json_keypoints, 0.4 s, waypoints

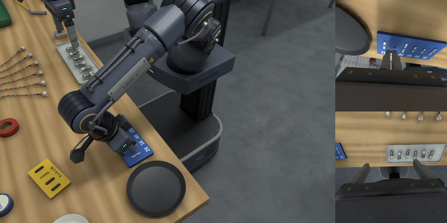R 445 5 991, 0 0 -100, 0 -100 0, 110. L 462 385 844, -44 -3 -90, 7 -100 0, 5. Camera 632 780 1431, -41 -54 -74, -80 60 0
{"right": {"points": [445.7, 5.1, 1110.6, 445.4, 69.9, 990.4, 445.4, -60.1, 990.7]}, "left": {"points": [514.2, 388.1, 951.3, 462.4, 372.2, 843.5, 460.8, 396.9, 843.5]}}

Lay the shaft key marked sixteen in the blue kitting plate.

{"right": {"points": [445.5, 5.3, 1110.6, 445.4, 70.2, 990.6, 445.3, -59.8, 990.7]}, "left": {"points": [511.4, 376.1, 940.4, 458.5, 366.3, 832.6, 458.7, 386.3, 832.6]}}
